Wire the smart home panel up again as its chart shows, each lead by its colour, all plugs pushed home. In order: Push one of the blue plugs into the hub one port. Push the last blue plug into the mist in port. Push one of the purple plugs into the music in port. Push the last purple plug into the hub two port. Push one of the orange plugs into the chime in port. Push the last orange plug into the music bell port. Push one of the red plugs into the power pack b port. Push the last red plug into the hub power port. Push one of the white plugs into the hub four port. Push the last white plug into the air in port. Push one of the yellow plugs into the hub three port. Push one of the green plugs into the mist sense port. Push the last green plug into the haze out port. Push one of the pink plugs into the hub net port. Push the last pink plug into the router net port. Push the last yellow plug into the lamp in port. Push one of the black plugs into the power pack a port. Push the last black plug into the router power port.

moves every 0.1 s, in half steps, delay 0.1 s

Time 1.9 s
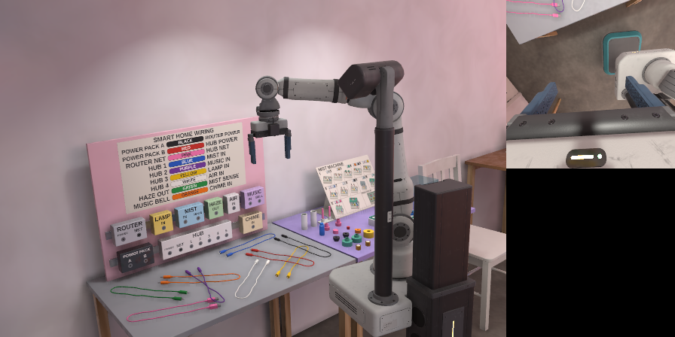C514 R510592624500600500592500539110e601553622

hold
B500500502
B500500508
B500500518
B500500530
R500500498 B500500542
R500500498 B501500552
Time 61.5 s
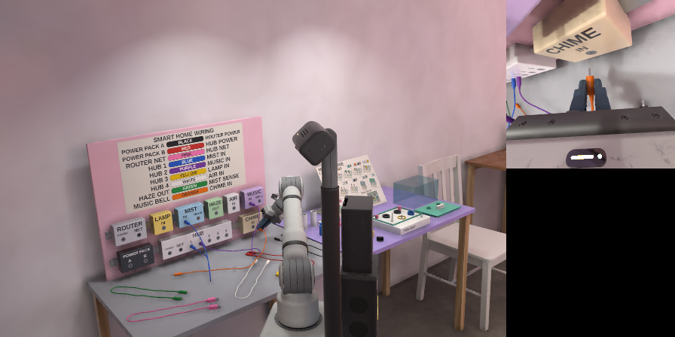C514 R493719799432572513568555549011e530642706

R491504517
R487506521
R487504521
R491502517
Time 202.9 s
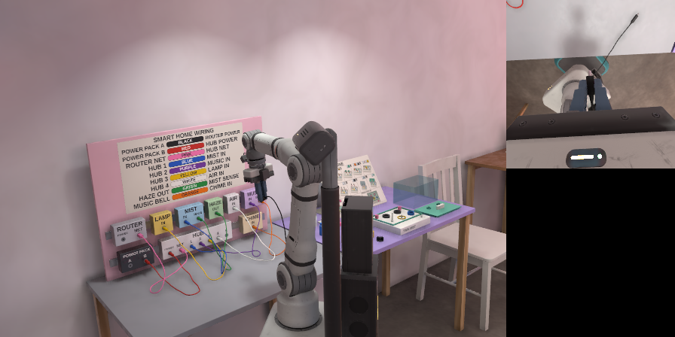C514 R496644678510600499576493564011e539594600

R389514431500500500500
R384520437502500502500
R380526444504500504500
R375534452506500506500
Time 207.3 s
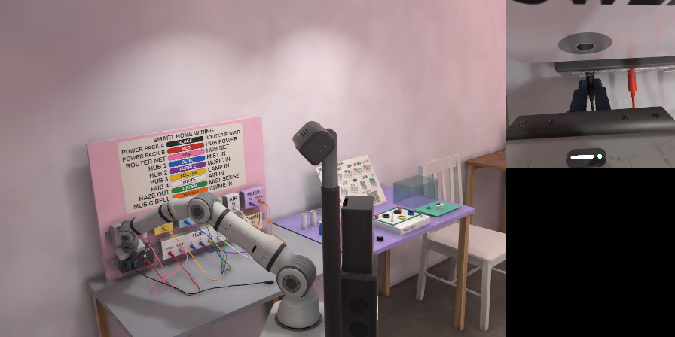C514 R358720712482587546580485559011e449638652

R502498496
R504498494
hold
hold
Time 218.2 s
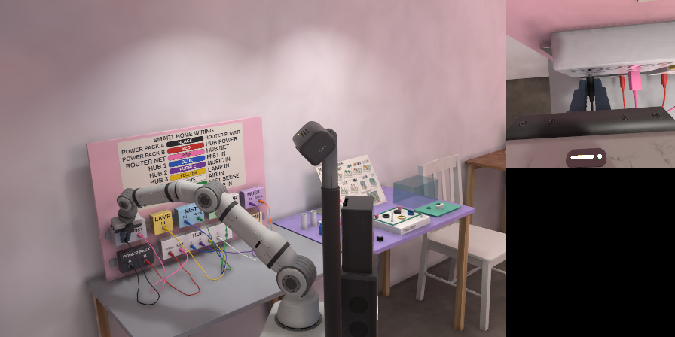C514 R355689710472588539580499560011e456629651

hold
R498498502
R502498498
R504498496
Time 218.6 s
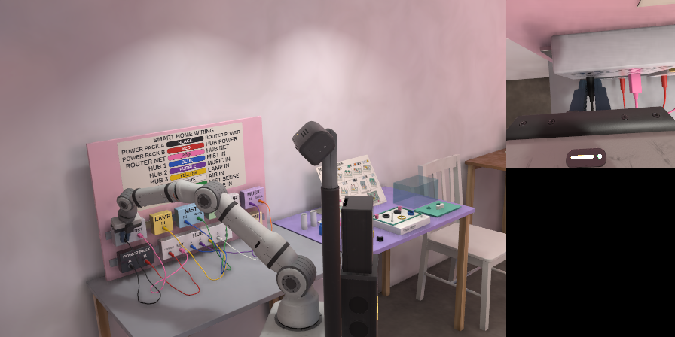C514 R355689710471587540580500560011e457628650

hold
R504498496
hold
R504498496498500498515
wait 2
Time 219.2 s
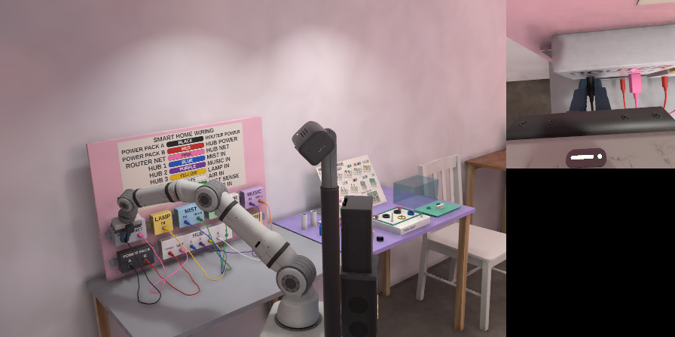C514 R355689710470587540580500560011e457627650

R502498496500500500500
hold
hold
hold
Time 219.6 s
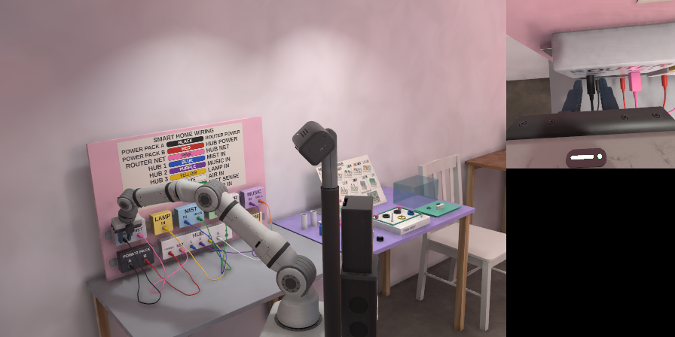C514 R355689710471587540580500560026e457627650

hold
R507482492500500500534
R517460481
R528434464
R537422452
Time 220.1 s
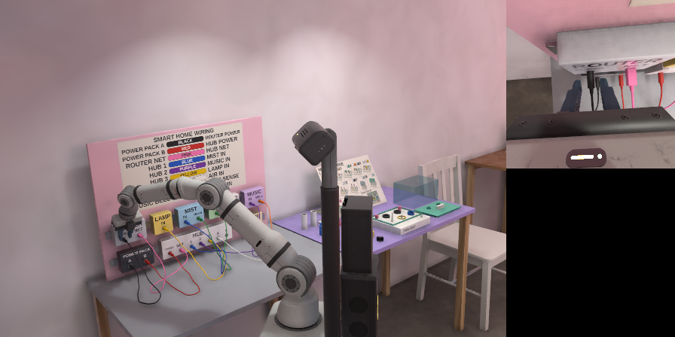C514 R358682706470587540580500560038e461622647

R544418441
R550422433500502500500
R554432428
R555440426
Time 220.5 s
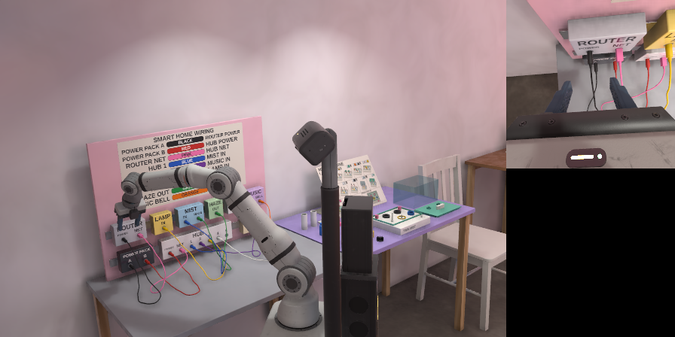C514 R368666692470587540581500559060e473610638

R557448426500500500500
R554456428
R542472443
R528486460
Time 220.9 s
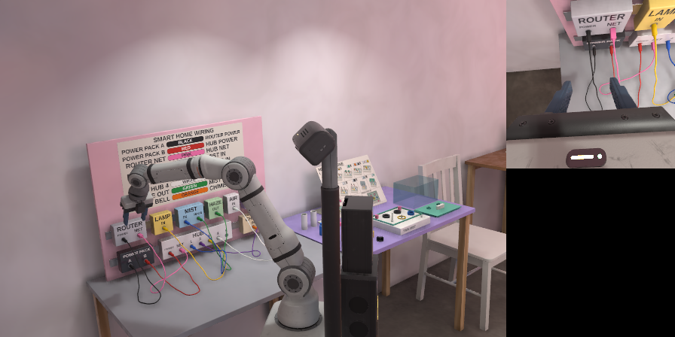C514 R379657678470586541581500559060e486602630

R513496481
hold
hold
hold
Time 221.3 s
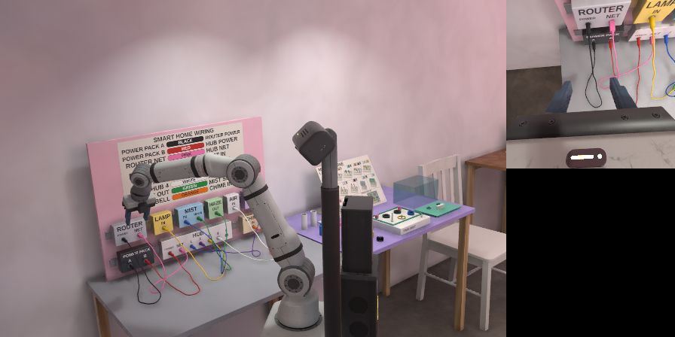C514 R380656676470587540581500559060e488601629

R502500500
hold
hold
hold
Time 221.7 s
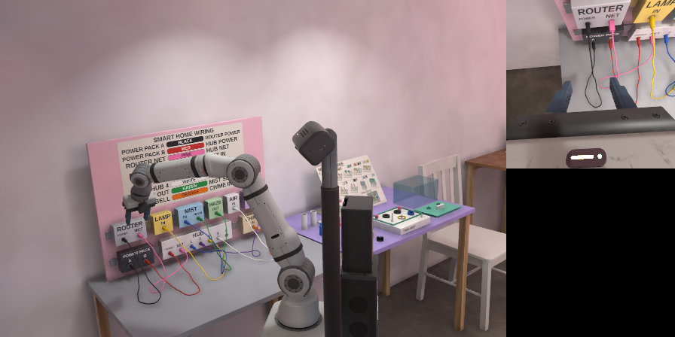C514 R380656676470587540581500559060e488601629

hold
hold
hold
hold
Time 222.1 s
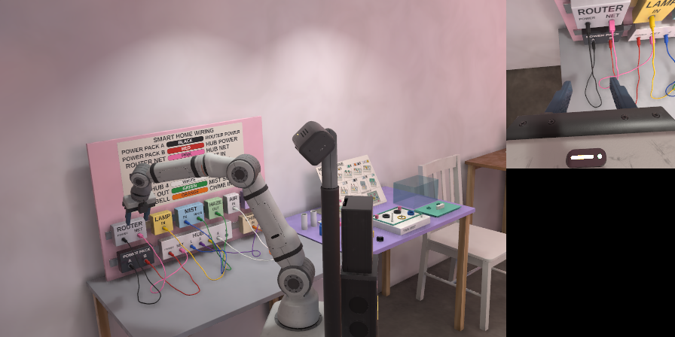C514 R380656676470587540581500559060e488601629

done
